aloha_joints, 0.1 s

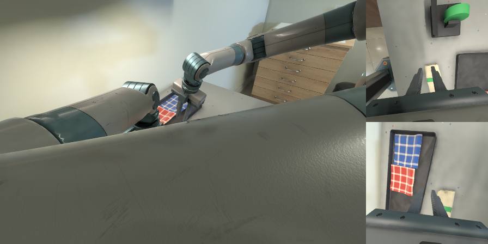R joints 62 13 -79 98 46 -94 -12, 611 25 875, 29 0 -96, -96 -2 -29, 28. L joints 91 53 -113 118 79 -70 -20, 509 287 902, 0 0 -100, 100 5 0, 28. Torso joints 775. Base. Camera 231 479 1378, 47 -57 -67, -80 -60 -5
[1.583, 0.925, -1.967, 2.067, 1.381, -1.228, -0.351, 0.22, 1.080, 0.221, -1.377, 1.708, 0.804, -1.649, -0.211, 0.22, 0.775, 0.000, 0.000, 0.000]

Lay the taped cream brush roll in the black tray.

[1.557, 0.902, -1.971, 2.031, 1.368, -1.207, -0.348, 0.22, 1.141, 0.235, -1.450, 1.699, 0.947, -1.593, -0.188, 0.22, 0.776, 0.000, 0.000, 0.000]
